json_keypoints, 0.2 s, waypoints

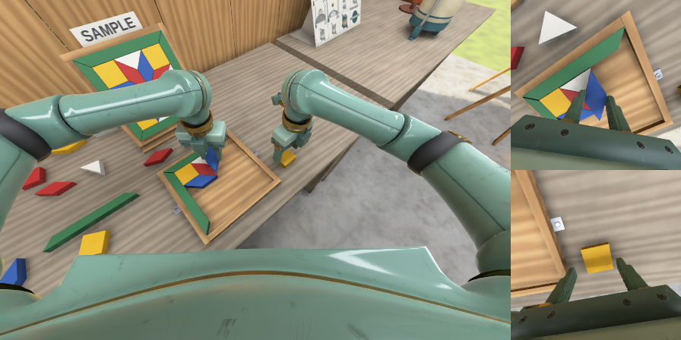R 439 -105 51, 0 1 -100, 65 -76 -1, 72. L 423 122 64, 0 0 -100, -9 -100 0, 37. Base. Camera 140 -1 484, 48 -1 -88, -2 -100 0
{"right": {"points": [439.4, -105.9, 171.1, 408.7, -69.6, 51.6, 469.2, -139.4, 50.6]}, "left": {"points": [423.0, 122.1, 184.3, 420.3, 93.6, 64.3, 425.5, 150.6, 64.3]}, "base": [0.0, 0.0, 0.000]}

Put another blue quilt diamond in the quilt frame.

{"right": {"points": [439.3, -105.8, 171.1, 408.7, -69.6, 51.6, 469.1, -139.4, 50.7]}, "left": {"points": [424.4, 120.1, 181.8, 422.2, 96.5, 61.8, 426.5, 143.7, 61.8]}}
